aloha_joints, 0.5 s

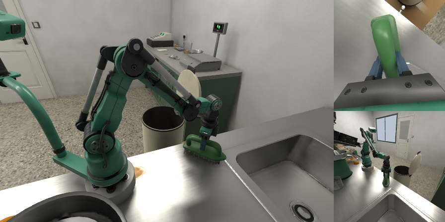R joints 44 28 135 0 90 49, 242 -231 970, 0 0 -100, 100 -4 0, 25. Camera -191 -264 1375, 77 33 -54, 41 -91 3
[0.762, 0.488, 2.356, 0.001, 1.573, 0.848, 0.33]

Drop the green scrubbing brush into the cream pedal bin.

[0.694, 0.354, 2.178, 0.001, 1.573, 0.890, 0.00]
